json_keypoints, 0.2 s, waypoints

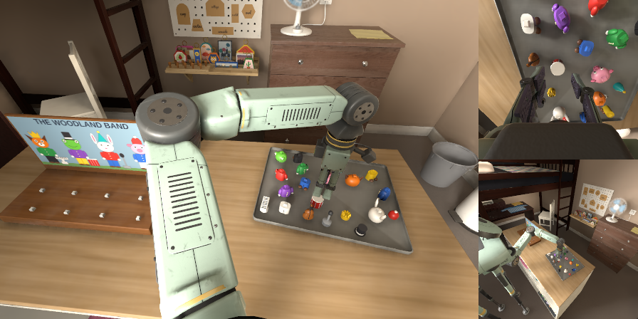R 682 -188 881, 0 0 -100, 97 -26 0, 48. Base. Head 5 42. Camera 239 7 1355, 74 6 -67, 9 -100 0
{"arm": {"points": [682.1, -187.7, 1000.7, 649.1, -178.8, 880.8, 714.3, -196.2, 880.6]}, "base": [0.0, 0.0, 0.000], "head": [0.086, 0.733]}

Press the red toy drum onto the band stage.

{"arm": {"points": [681.4, -186.9, 996.8, 648.7, -178.2, 876.8, 713.9, -195.6, 876.7]}, "base": [0.0, -0.2, 0.000], "head": [0.087, 0.733]}
